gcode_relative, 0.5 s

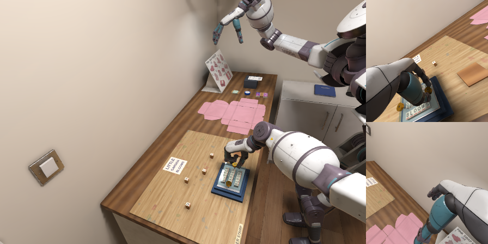R 620 -311 1375, 0 0 -100, 100 0 0, 119, tips 21 -14 152, 30 130 154, 6 130 155. L 572 222 937, 0 0 -100, -97 25 0, 5, tips 16 -40 154, 31 -75 155, 9 -55 88. Base. Camera 642 915 1644, 19 -81 -56, -98 -18 -8

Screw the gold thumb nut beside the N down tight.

T2 G91 G1 X0.0 Y0.0 Z0.0 A0.0 B0.0 C0.0 S0.0
T2 M100 (thumb) -9.7 8.1 1.5
T2 M100 (index) 9.0 -7.0 2.1
